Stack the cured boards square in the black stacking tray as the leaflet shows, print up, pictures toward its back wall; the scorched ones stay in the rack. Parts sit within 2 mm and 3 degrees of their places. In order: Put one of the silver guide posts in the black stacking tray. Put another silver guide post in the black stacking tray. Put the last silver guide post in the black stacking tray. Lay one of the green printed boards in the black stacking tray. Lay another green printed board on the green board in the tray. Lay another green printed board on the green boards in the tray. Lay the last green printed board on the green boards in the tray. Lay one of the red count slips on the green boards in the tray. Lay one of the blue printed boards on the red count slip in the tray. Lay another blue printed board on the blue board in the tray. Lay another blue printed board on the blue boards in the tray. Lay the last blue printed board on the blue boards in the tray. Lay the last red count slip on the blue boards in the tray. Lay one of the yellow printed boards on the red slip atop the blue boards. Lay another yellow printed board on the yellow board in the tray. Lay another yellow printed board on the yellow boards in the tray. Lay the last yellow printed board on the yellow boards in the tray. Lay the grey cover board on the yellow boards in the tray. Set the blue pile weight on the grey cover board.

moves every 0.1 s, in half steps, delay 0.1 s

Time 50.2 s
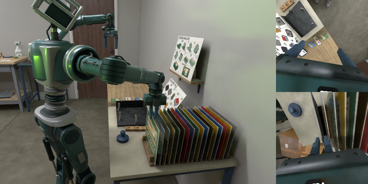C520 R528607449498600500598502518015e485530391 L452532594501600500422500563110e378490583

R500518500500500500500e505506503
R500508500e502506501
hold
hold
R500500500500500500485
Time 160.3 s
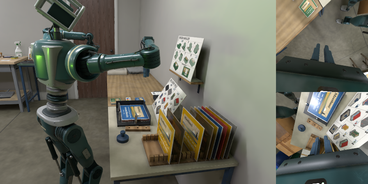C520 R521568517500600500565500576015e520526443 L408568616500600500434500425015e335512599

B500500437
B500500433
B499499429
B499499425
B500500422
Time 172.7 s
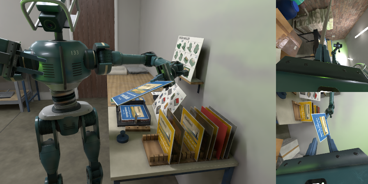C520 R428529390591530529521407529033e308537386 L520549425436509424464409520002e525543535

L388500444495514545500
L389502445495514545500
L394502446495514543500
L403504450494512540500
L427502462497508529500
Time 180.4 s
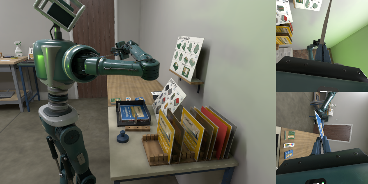C520 R465537550442530576466407511004e520538439 L441549584582465455466407511002e328538602

hold
hold
hold
L500500500500500500522
hold
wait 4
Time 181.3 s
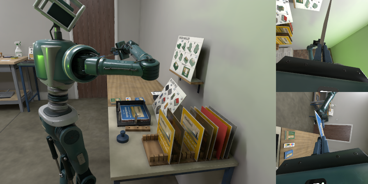C520 R465537550442530576466407511002e520538439 L441549584582465455466407511011e328538602

hold
hold
L492504504
L478510511
R503506502496506502500 L456520525
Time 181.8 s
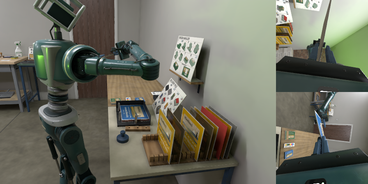C520 R465537550442530576466407511002e520538439 L440549584582465455466407511024e328538601

R510516507488514506500 L428530540
R521534512475528512500 L409534547505496503491
R533554516459544518500 L403530545516488509500
R542566517451554522500e496440509 L403526542524480512500
R544568518451560522500e497442522 L405522539527478514500
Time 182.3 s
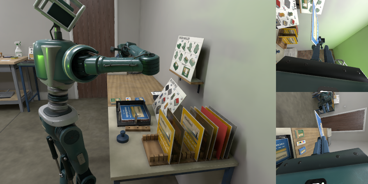C520 R470546553458543580482410539002e519532439 L420557594586471458469405502015e313540592

R544568518452562520500 L409520537526478515500
R545570516456568518500 L408520538528478519500
R549572514457576516500 L403520542528478522500
R550572513461584514500 L398516549530482530500
R551576514463590511500 L395512556529486539500
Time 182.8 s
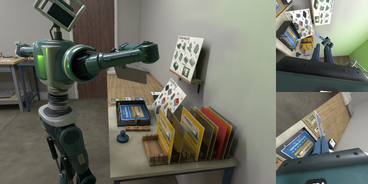C520 R482564557496571570531434568002e519521449 L395562605596496472489404473015e294541570

R551576514470594508500e485490602 L396508562528488551500
R552578512477598506500e479500607 L394502568527492560500
R549576510483594503500e474510601 L393500567527496563500e495468494
R544578506487588501500e471522594 L390504565527498563500e502472504
R531574504491564499500 L386512560530500562500e503474502
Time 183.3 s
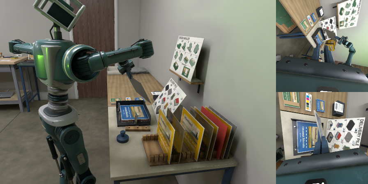C520 R496583560538585537580450532002e514520475 L366563621587548486536420451015e289534560

R513566502496534499500 L381520552534504560500e503474502
R503544499 L379528545536508557500e501480496
R499520497 L376534538538510553500
L378536535538514551500
L382536533537514548500
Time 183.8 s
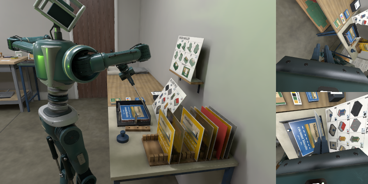C520 R499595561546585526585450515002e511526485 L334570633551586505564466431015e289528558

L406528527530512540500
L436520519521508529500
L468512512511504515500
L488506504505502506500
hold
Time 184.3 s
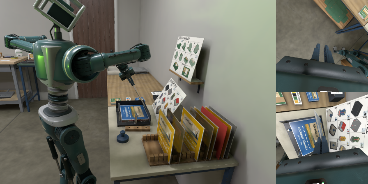C520 R499595561545585526585450515002e511526485 L316575639528594521564498423015e288525553

hold
hold
L502500501
hold
L502500501
L502500501
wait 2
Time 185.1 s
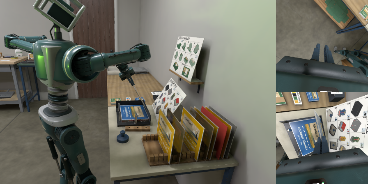C520 R499595561545585526585450515002e511526485 L316575639527594521564498423015e288525553

R499502502
R502516504
R504536508500502500500
R506552512501502498500
R509556516
R509542516
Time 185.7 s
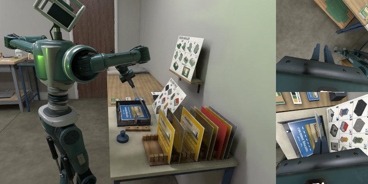C520 R499602562546585525585450514002e511530487 L316575639527594521564498423015e288525553

R507526515
R505514511
R504506508500502500522
R502502504
hold
